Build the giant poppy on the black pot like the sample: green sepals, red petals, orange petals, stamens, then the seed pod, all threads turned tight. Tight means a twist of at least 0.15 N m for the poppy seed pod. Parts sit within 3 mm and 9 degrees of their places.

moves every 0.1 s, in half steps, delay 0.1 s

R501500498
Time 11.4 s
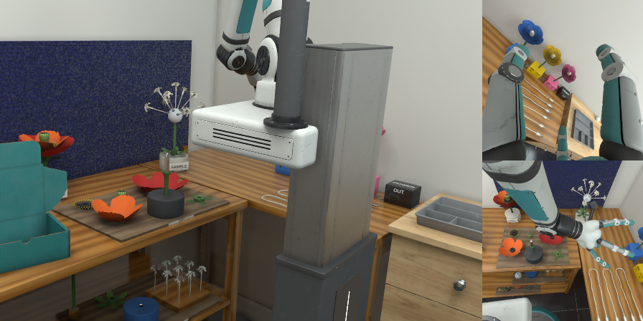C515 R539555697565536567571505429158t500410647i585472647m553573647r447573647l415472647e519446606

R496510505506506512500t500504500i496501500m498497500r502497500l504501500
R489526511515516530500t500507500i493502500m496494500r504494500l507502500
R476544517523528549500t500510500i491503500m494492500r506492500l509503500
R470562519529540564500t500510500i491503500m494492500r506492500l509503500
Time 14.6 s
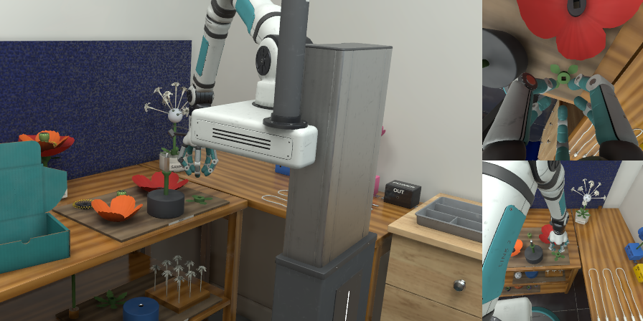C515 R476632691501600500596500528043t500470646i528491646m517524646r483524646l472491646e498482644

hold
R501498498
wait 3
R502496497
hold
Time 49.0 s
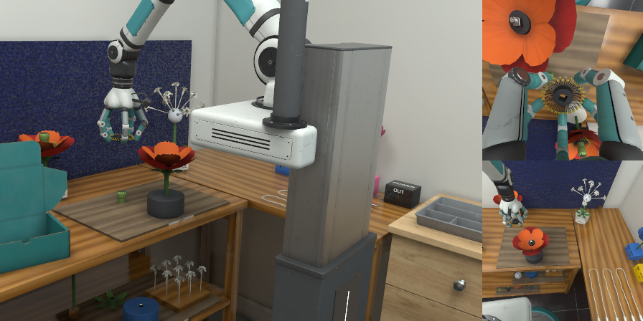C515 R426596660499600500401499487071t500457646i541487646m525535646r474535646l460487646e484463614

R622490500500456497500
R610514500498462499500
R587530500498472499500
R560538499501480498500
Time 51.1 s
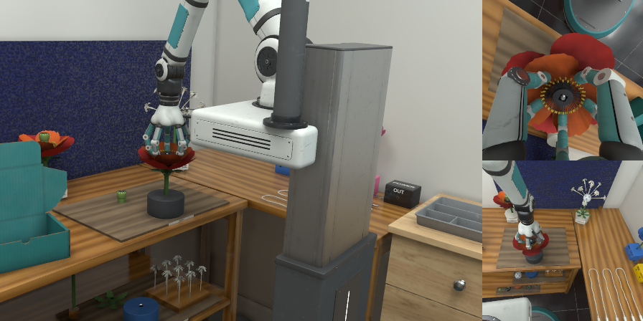C515 R454610660500600500411500455074t500456646i542486646m526537647r473537647l458487646e492462619

R503494500t500493501i507498501r496505500l495498500
Rm503503500l496498500
R503498500t500495501i505499501l497499500
Rt500495500i505499500m502502500r497503500
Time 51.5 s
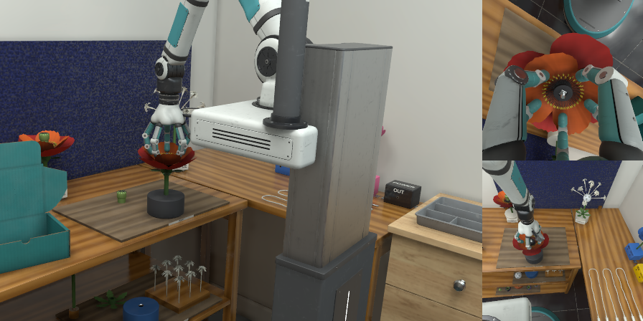C515 R454609660500600500411500455081t500452647i545485646m529540646r471540646l454485646e492461619

hold
hold
Rm501501500
R503496500t500498501i502500501m500499500r499500501l500500501
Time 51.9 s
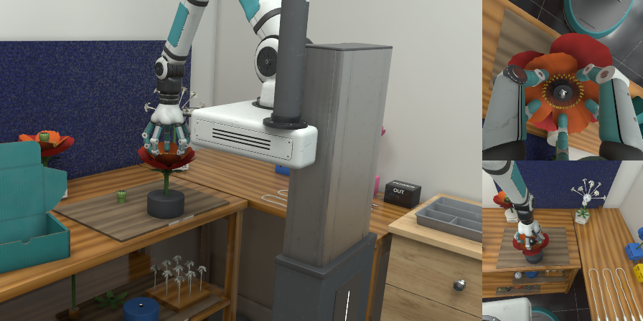C515 R454609660500600500411500455083t500451646i546485646m529540646r471540646l454485646e492461619

R503474500500498500500t500504501i496502501m497496501r502496501l504502501
R498446503500496500500t500508500i492503500m495493500r505493500l508503500
R475422516500484500500t500511500i489504500m493491500r507491500l510504500
R447416532500470500500i493502500m495494500l507502500
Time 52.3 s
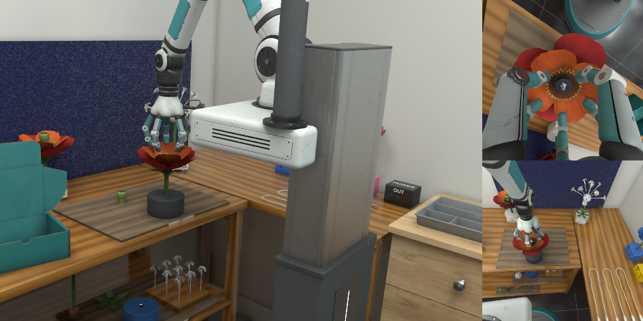C515 R452598662500600500414500450069t500458647i540487647m525534647r475534647l460487647e496457614

R417446547500464500500t500504499i495501499m496496499r503496499l505502499
R398486552500464500500t500501500i499500500m499499500r501499500l501500500
R392520553500466500500t500503500i497501500m498497500r502497500l503501500
R396542551500466500500t500502499i497501499m498497499r502497499l503501499
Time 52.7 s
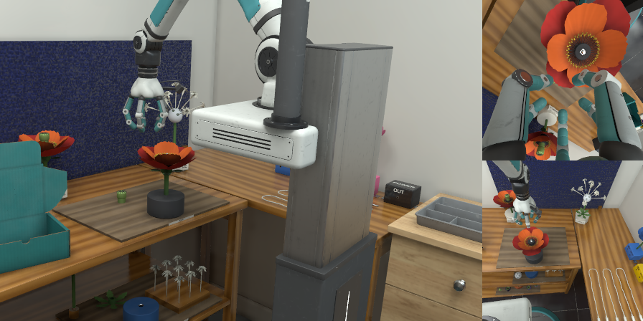C515 R430593673501600500431500428059t500463646i536488646m522530646r478531647l464488647e486465619

R408564545500462503500t500503499i495502499m497496499r503496499l505502499
R422582538500458503500t500501500i499501500m500499500r501499500l501500500
R447602525502458501500t500501500i498501500m499498500r501498500l502501500
R474618510502458501500t500499501i501500501m501501501r500501501l499500501
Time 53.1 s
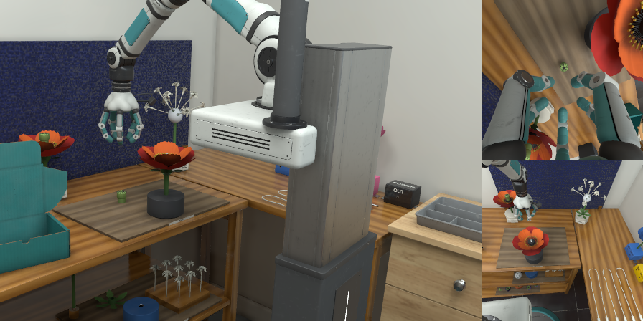C515 R413611681501600499456500410053t500465646i533490646m520528646r480528646l467489646e473486628

R501622496500464503500t500500501i499500500m499499500r501499500l501500500
R517616488500472503500t500502500i497501499m498497499r502497499l504501499
R524592486502480501500t500501500i499500500m500499500r500499500l501500500
R521564486502488501500i501499501m501502501r499501501l499499501
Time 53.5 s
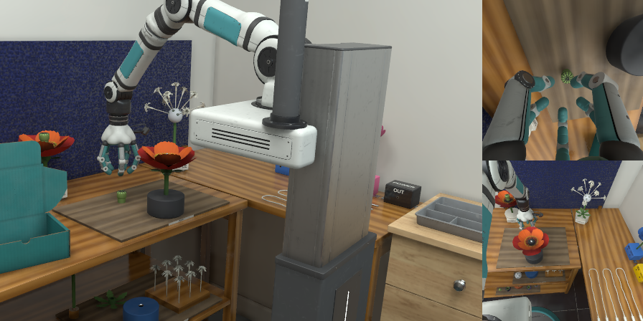C515 R414636680501600499477500403050t500466646i531490646m519526646r481526646l469490646e468501632

R513532493i502499501
hold
R503498500l499500500
hold
R501502498t500501500i498501500m499498500r501498500l502501500
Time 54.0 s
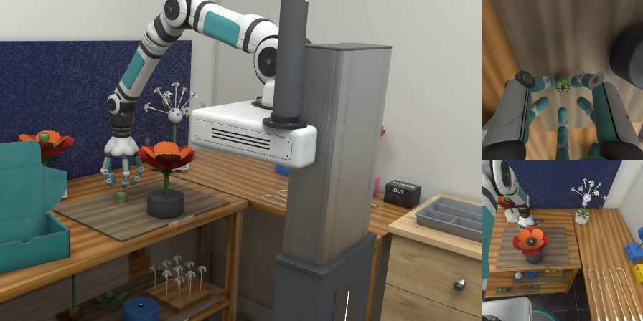C515 R416640679500600500479500402053t500466646i533489647m520528647r480528647l467489647e468503632

R501522498t500504500i496502500m497496500r503497500l504502500
R503542500t500503499i495502498m497495498r503496498l505502498
R503546500502498501500t500501500i499500500m499499500r501499500l501501500
R503540500m500499500l501500500
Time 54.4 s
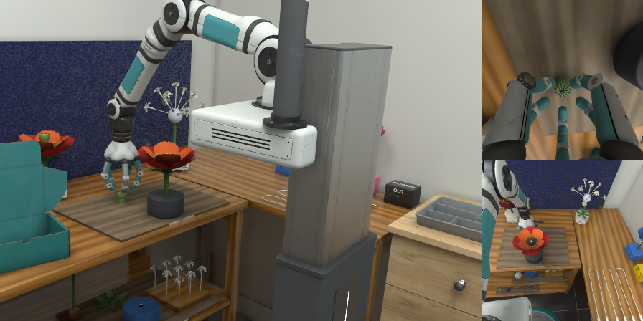C515 R416647679501600500479500402045t500469646i529491646m518525646r482524646l471491646e466509633

R504522498t500503499i496501499m497496499r503496499l505501499
R503504500t500500501i500500501m500499500r500499500l501500500
Rt500501500i498501499m499499499r501498499l502500499
Rt500504499i494502498m496495498r504495498l506502498
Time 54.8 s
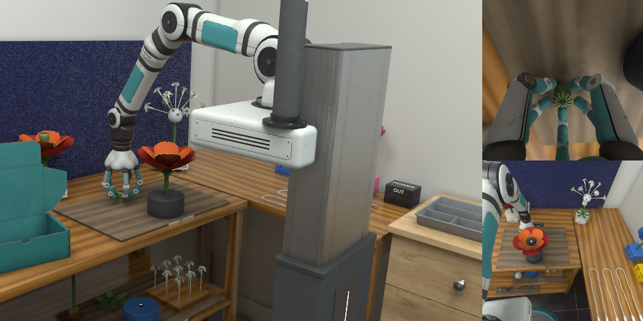C515 R416651679500600501480501402043t500469646i528491646m517523646r483523646l473491646e466511634

Rt500502501i498501501m499499501r501499501l501501501
Rt500504500i496501501m498497501r502497501l503501501
Rt500506500i495502501m497496501r503495501l505502501
Rt500510500i491503500m494492500r506492500l509503500
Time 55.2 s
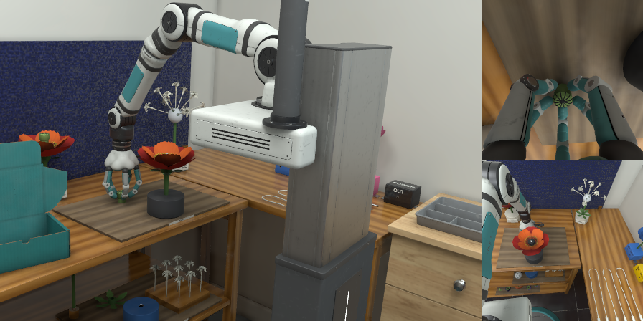C515 R416651679500600501480501402033t500474646i523493647m514520646r486519647l477493646e466511634

Rt500510500i495501500m497496500r503496500l504501500
Rt500500499i498500499m499499499
Rt500503497i493502496m496494496r505494496l507502496
Rt500507495i488504493m492489493r508489492l512504493
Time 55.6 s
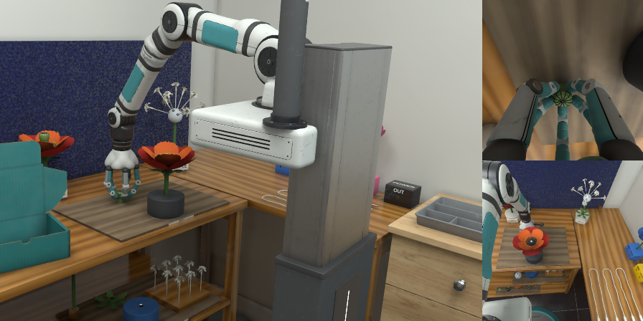C515 R416651679500600501480501402028t500477647i521493647m513518647r487517647l479493647e466511634

Rt500509495i486505492m491488492r509488491l514505492
Rr508489493
Rm492489493
hold
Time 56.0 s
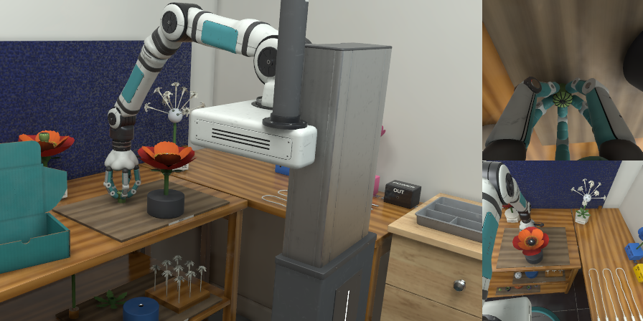C515 R416651679500600501480501402026t500478646i521493646m512517646r488516646l480493646e466511634

hold
R500478500
R500454500499498502500
R496420502499490502500
R496394502500482500500
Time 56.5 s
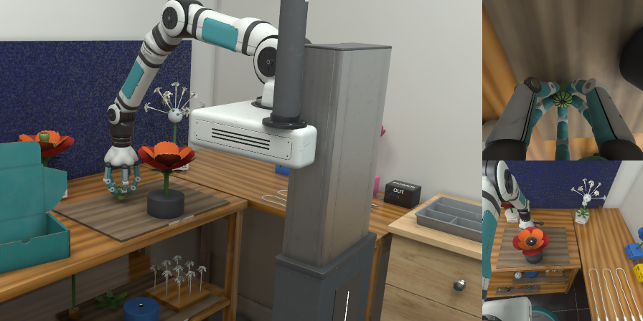C515 R415644679499600500482500402026t500478646i521493646m512517646r488516646l480493646e468504632

R499376502500476500500
R508372499498472499500
R522372495498468499500
R538378487498466499500
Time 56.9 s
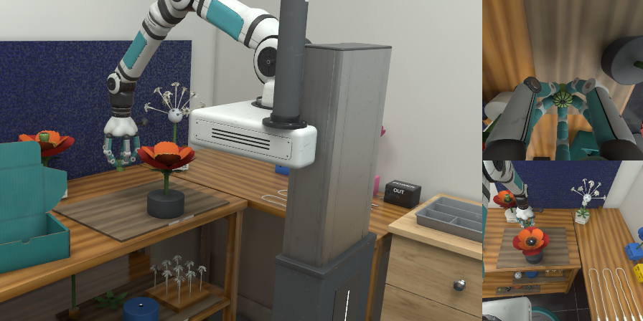C515 R416617679499600500501500400026t500478646i521493646m512517646r488516646l480493646e474484627

R563392476500466500500
R584410467500464500500
R602440455498464499500
R609472449500466497500
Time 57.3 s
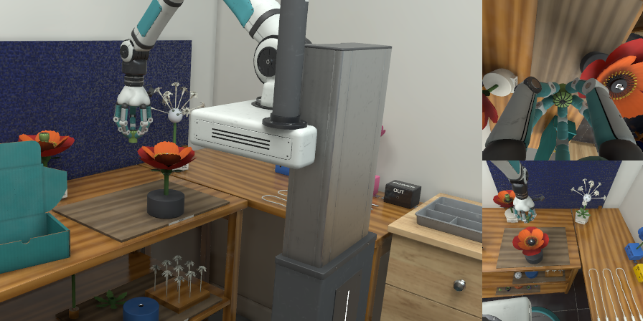C515 R430595673499600500528501404026t500478646i521493646m512517646r488516646l480493646e488463618

R600500451500472497500
R583518456498478499500
R559530467500486500500
R537530479500492500500
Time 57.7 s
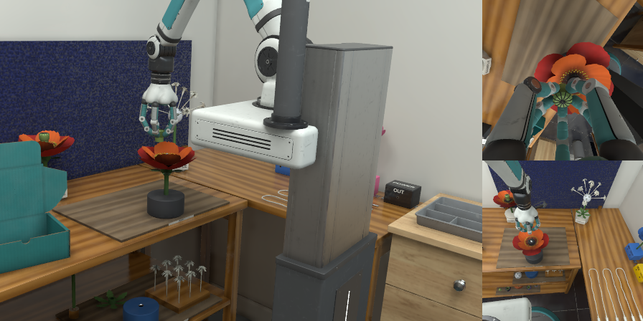C515 R451596662500600500547500412026t500478646i521493646m512517646r488516646l480493646e496456614

R519518489498496499500
hold
R503498500
hold
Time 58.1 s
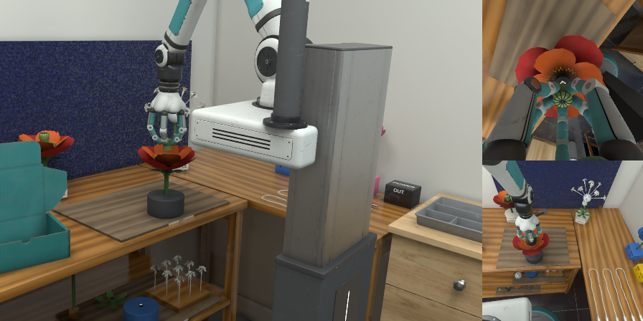C515 R454600660500600500549500413026t500478646i521493646m512517646r488516646l480493646e496456614

R503500500
R503506500
R501510498
R501510498
R503508500
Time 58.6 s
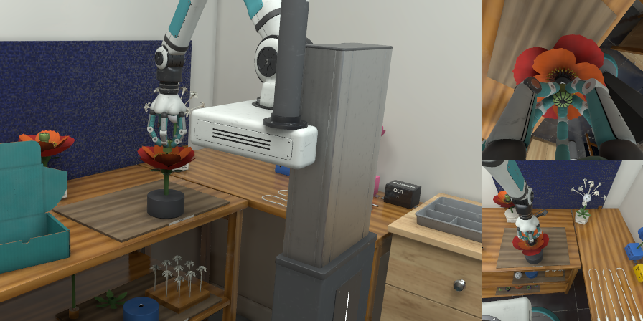C515 R454602660500600500549500413026t500478646i521493646m512517646r488516646l480493646e495457615

R503504500
R503502500
R503502500
R503504500
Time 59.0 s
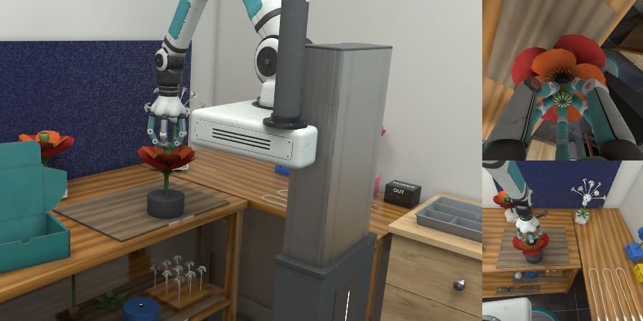C515 R454603660500600500549500413026t500478646i521493646m512517646r488516646l480493646e495458616

R501504498
R501504498
R503504500
R503504500
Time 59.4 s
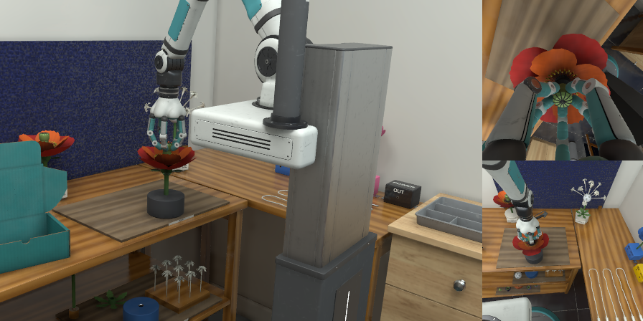C515 R454604660500600500549500413026t500478646i521493646m512517646r488516646l480493646e494459616

R503502500
hold
hold
R503500500500530500500
R503500500500560500500
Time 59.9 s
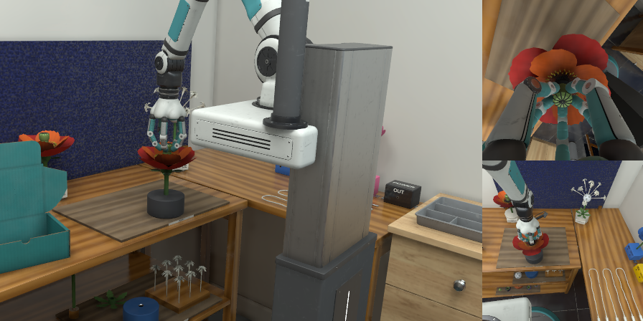C515 R454605660500600500546500411026t500478646i521493646m512517646r488517646l480493646e494459617

R503500500500580500500
R503500500500594500500
R503500500500600500500
R503500500500600500500
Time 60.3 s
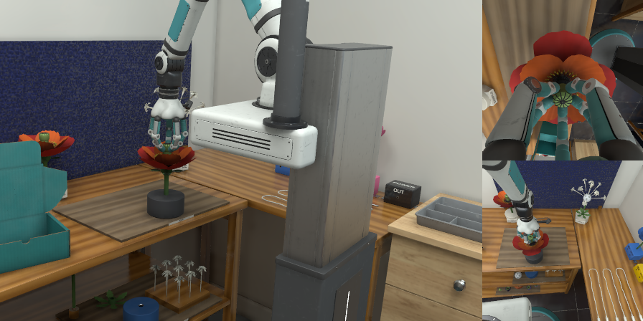C515 R454605660500600500484500401026t500478646i521493646m512517646r488517646l480493646e494459617

R503500500500600500500
R503500500500600500500
R504500498500600500500
R504500498500600500500
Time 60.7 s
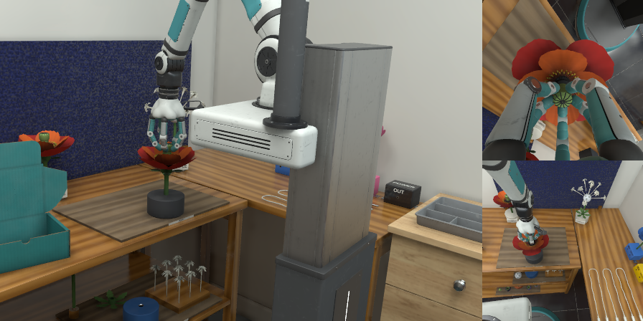C515 R454605660500600500420500441026t500478646i521493646m512517646r488517646l480494646e494459616

R504500498500600500500
R504500498500600500500
R504500498500600500500
R502500497500602500500
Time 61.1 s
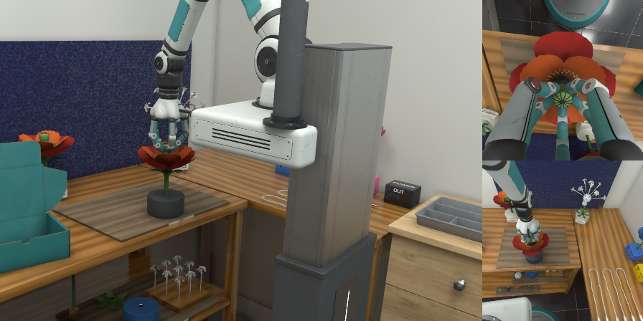C515 R454605660500600501401500513026t500478646i521494646m512517646r488517646l480494646e494459616

R502500497499602502500
R504500498499604502500
R501500498498604499500
R501500498498604499500
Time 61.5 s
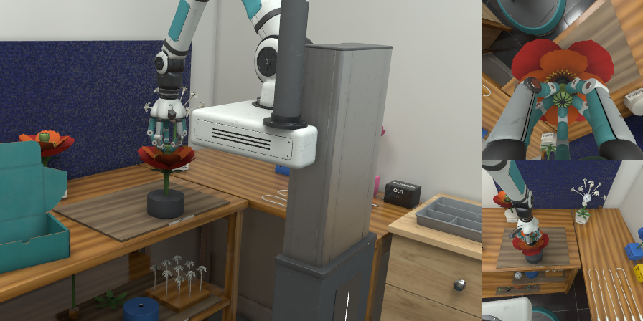C515 R454605660500600500440500580026t500478645i521494646m512517646r488517646l480494646e494459617

R502500497500604500500
R502500497500604500500
R501500498500604500500
R501500498500606500500
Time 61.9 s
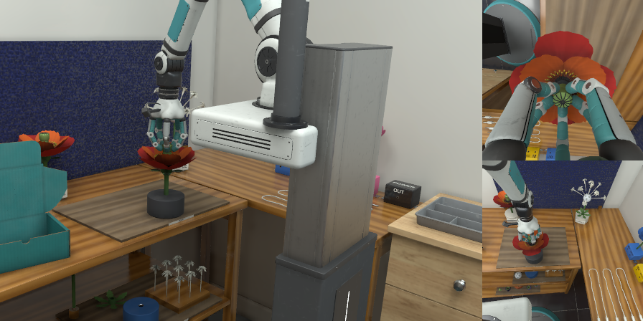C515 R454605660501600500516500599026t500478645i521494646m512517646r488517646l480494646e494459617

R501500498500606500500
R501500498500604503500
R501500498502604501500
R501500498500604500500
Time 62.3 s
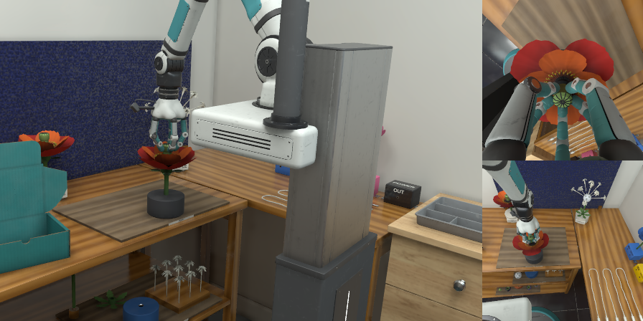C515 R454605660500600500582500557026t500478645i521493646m513517646r488517646l480494646e494459617

R501500498500604500500
R501500498500604500500
R501500498500600500500t500505498i491503496m494492495r506491495l509503495
R503500500500588500500t500501500i497501499m498498499r502497499l503501499
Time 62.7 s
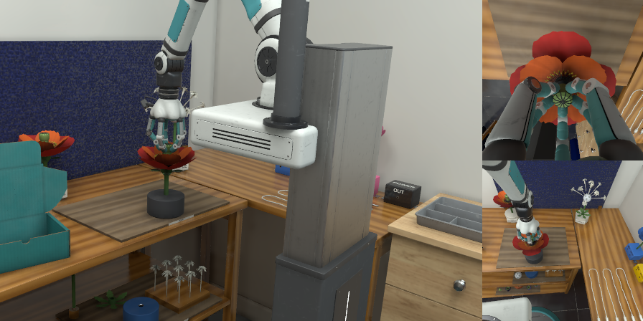C515 R454605660500600500598499481026t500478645i521493646m513517646r488517646l480494646e494459617

R503500500502562501500t500499500i501500500m500501500r500501500l499500500
R501502498502506501500r500501500
R501502498500452500500m500501500r499501500l499500500
R502500501500418500500t500499500i500500499m501501500
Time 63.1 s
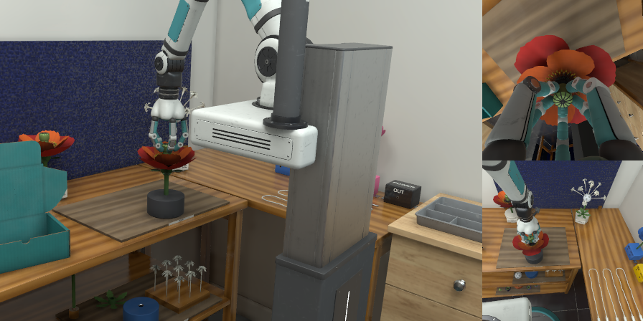C515 R454605660500600500591500458030t500476646i523493647m513519647r487518647l479493646e493459617

R502498501499400502500t500497500i502499500m502502500r498502500l497499500
R503498500500396500500i502499500
R503498500500396500500t500499500
R501498498500396500500i501499500m501501500r498503500l498499500
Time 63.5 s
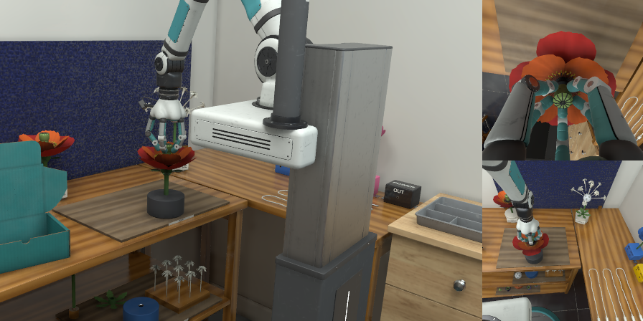C515 R454605660500600500595500531035t500474646i525493646m515521647r485520647l476493646e493459617

R503498500500396500500t500499500i501499500m501501500l498499500
R503498500500396500500m501501500
R503498500500396500500
R503498500500396500500t500499501i501500500
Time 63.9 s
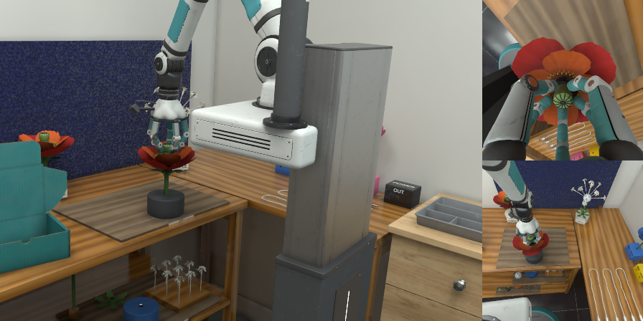C515 R454605660500600500544500590038t500473646i525492646m516522647r484522647l474492646e494459617

R502498501500396500500
R502498501500396500500
R503498500500396500500
R501496498500396500500
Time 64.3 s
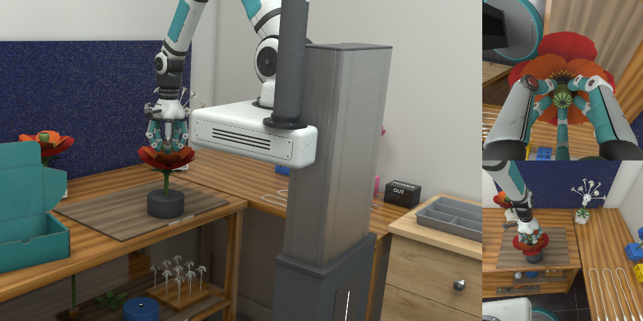C515 R454605660500600500457500590039t500472647i526492646m516522647r484522647l474492646e494459617

R501496498500396500500
R503498500500396500500
R503498500500396500500
R503498500500396500500
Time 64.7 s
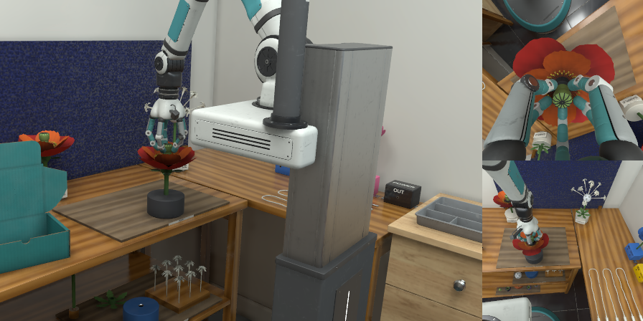C515 R454605660500600500409500541039t500472647i526492646m516522647r484522647l474492646e494459616

R503498500500396500500
R503498500500398500500
R500498500500400500500
R500500500500400500500
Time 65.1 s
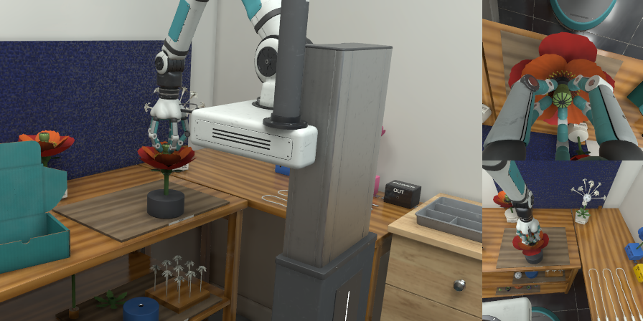C515 R454605660500600500407500464039t500472647i526492646m516522647r484522647l474492646e494459617

R503500500500400500500
R503498500500402500500
R503498500500402500500
R503498500500400500500
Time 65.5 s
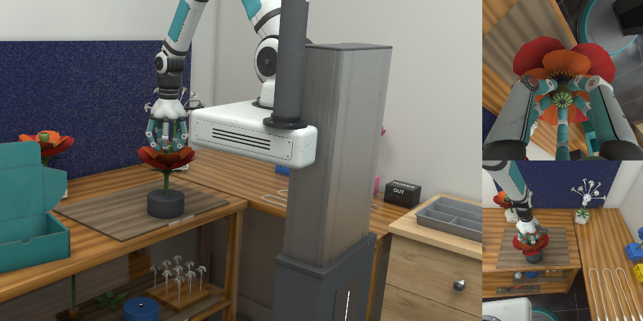C515 R454605660500600500458500409039t500472647i526492646m516522647r484522647l474492646e494459617

R503498500500400500500
R503498500502406501500t500504500i498501500m498498500r502497500l502501500
R503498500502418501500t500507500i494502500m496495500r504494500l506502500
R503498500500438500500t500510500i491503500m494492500r506492500l509503500
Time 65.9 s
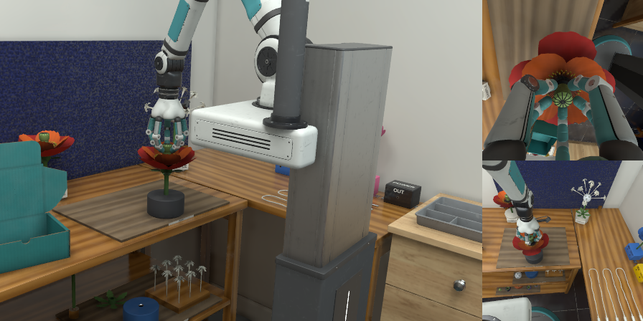C515 R454605660500600500529500404036t500474647i525492647m515521647r484521647l475492646e494459617

R501498498500468500500t500506500i493502500m497495500r504495500l507502500
Rt500502499i499500499m499498499r502498499l501500499
Rt500506497i494501497m496494496r505494496l506502497
Rt500510495i489503494m493490493r508489493l511504494
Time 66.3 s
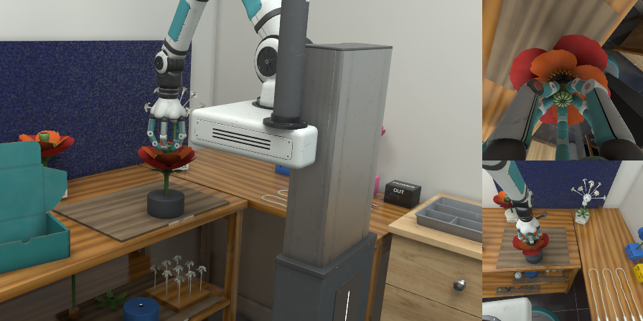C515 R454604660500600500549500413028t500478648i522493647m513518648r487518648l479493647e494459616

Rt500512493i486505492m491487492r509487491l514505492
R503500500500502500500r509488492
R503498500500524500500m491488493l513504493
R503498500500554500500t500511495
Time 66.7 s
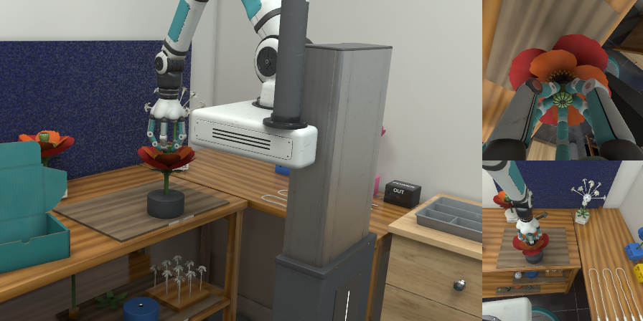C515 R454605660500600500542500409026t500479647i520493646m513517647r488517647l480494646e494459617

R503498500500576500500
R501498498500592500500
R501498498500598500500
R503498500500598500500
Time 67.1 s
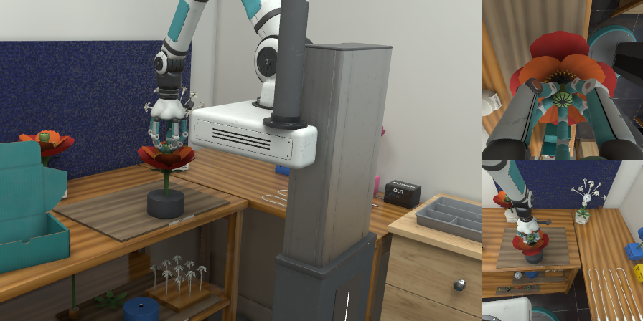C515 R454605660500600500477500403026t500479647i520493646m513517647r488517647l480494646e494459617

R503498500500600500500
R503498500500600500500
R504498498500600500500
R502498497500600500500
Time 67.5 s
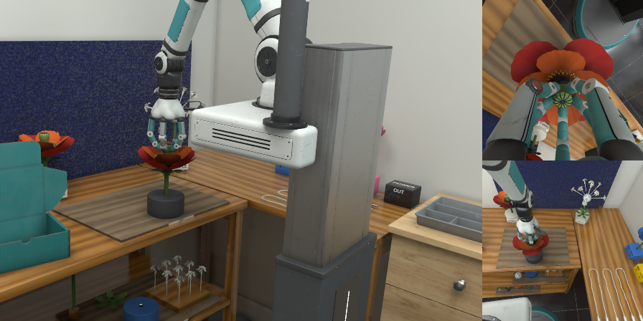C515 R454605660500600500416500446026t500479647i520493646m512517647r488517647l480494646e494459617

R501498498500600500500
R503498500500600500500
R503498500500602500500
R501498498500604500500
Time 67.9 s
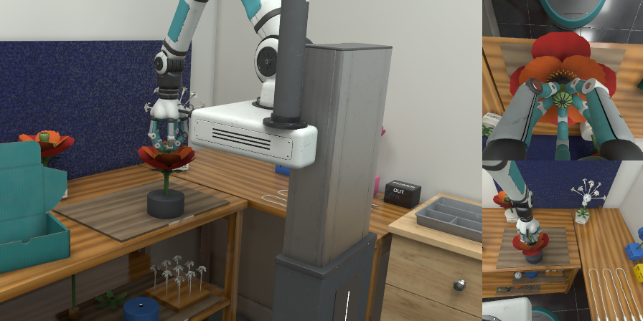C515 R454605660500600500402500520026t500479647i520494646m512517647r488517647l480494646e494459617

R501498498500604500500
R502498497500604500500
R502498497500604500500i487505494r508487493
R501498498500604500500
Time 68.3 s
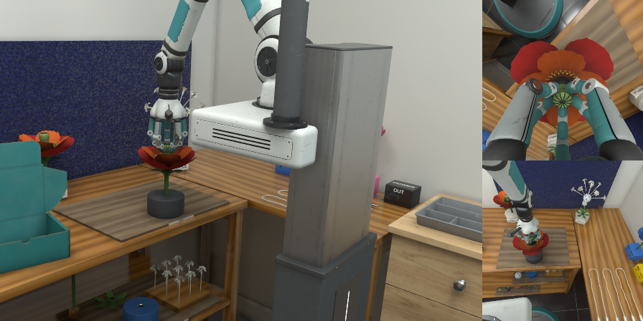C515 R454605660500600500446500584026t500479647i520494646m512517647r488517647l480494646e494459617

R503498500500604500500
R503498500500604500500
R501498498500606500500
R501498498500606500500
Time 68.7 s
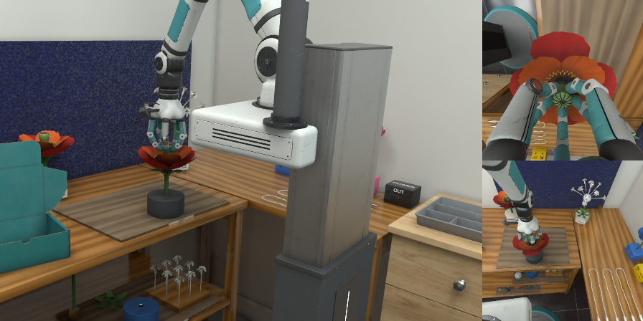C515 R454605660500600500524500597026t500479647i520494646m512517647r487517647l480494646e494459617

R503498500500604500500
R503498500500604500500
R501498498500604500500
R502498497502604501500
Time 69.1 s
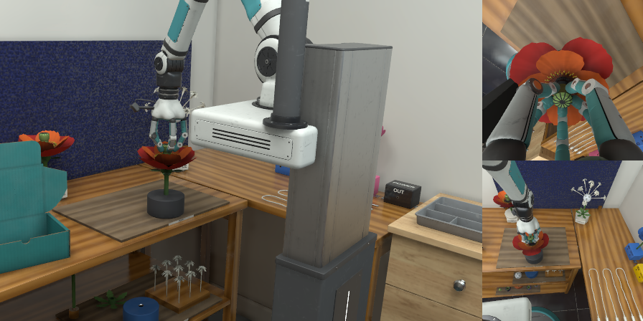C515 R454605660500600500586500550026t500479647i520494646m512517647r487517647l480494646e494459617

R502498497502604501500
R501498498500604500500
R503498500500602500500t500508496i490503495m493491494r506490494l510502495
R503500500500588500500t500503499i497501499m498497499r502497499l503501499
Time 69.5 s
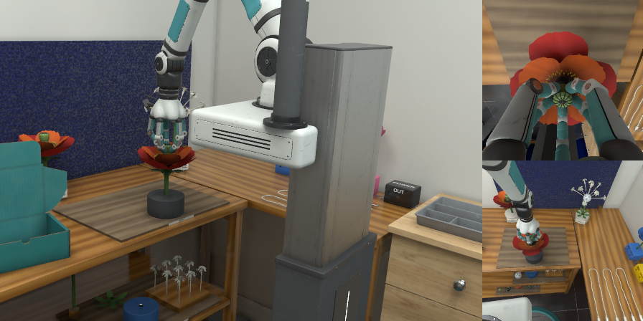C515 R454605660500600500596500473026t500479647i520494647m512517647r487517647l480493646e494459617

R501500498500566500500t500499500i501500500m500501500r500501500l499500500
R501498498500512500500m500501500
R503500500500456500500i501500500m500501500r499500500
R503500500499420502500t500499500m501500500r499501500l499500500
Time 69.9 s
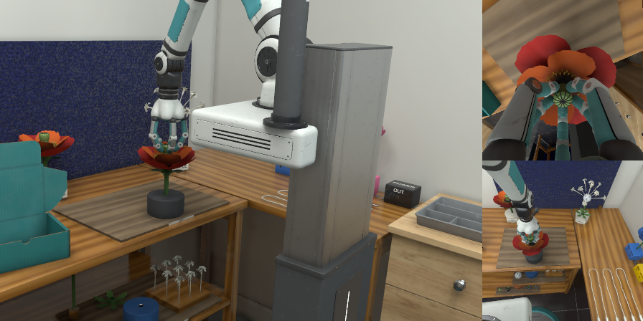C515 R454605660500600500593500463030t500477647i523493647m513519647r487518647l478493647e494459617

R503498500499402502500t500497500i502499500m502502500r498502500l497499500
R503498500500396500500t500495499i505498499m504504499r497505499l495498500
R501498498500396500500i504498499m502503499r498504499
R501498498500396500500t500498500i502499500r499502500l498499500
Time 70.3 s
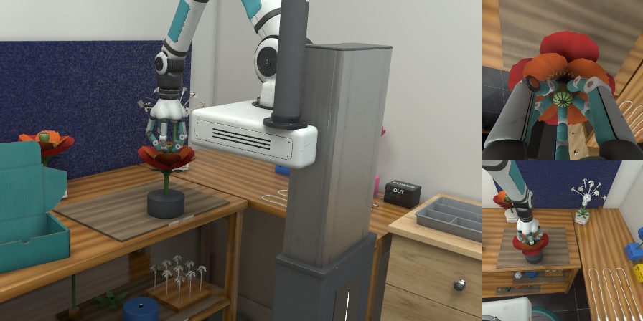C515 R454605660500600500592500538038t500472647i526492646m516522646r484522647l474492647e494459617

R503498500500396500500
R503498500500396500500
R502498501500396500500
R503500500500396500500
